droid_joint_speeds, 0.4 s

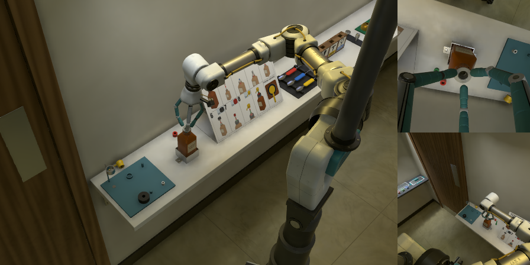R joints 81 41 -92 111 77 -79 6, 566 -113 168, 9 8 -99, 42 90 11, 27, tips 0 -20 200, 17 10 200, -17 10 200. Torso joints 512. Base. Camera -192 815 1410, 41 -55 -73, -79 -61 1

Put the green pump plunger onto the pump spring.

[0.02, -0.01, 0.04, -0.29, 0.12, -0.07, 0.06, 0.88, 0.000, 0.005, -0.001, -0.004, -0.003, 0.000, 0.003, -0.002, 0.000, 0.000, 0.000, 0.000, 0.000]
